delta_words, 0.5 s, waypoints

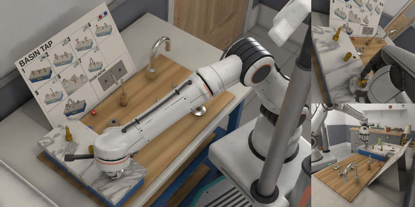R -112 1222 838, -1 100 1, 4 -1 100, 25, tips 18 35 176, 22 97 178, 9 64 93, -14 60 81, -31 58 74. Camera 1352, 1 75 66, 100 -1 0

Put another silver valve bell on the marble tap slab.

R left 1 up 50 away 11 ccw 4 close 2t503500500i499501500m500496510r500498508l502496508
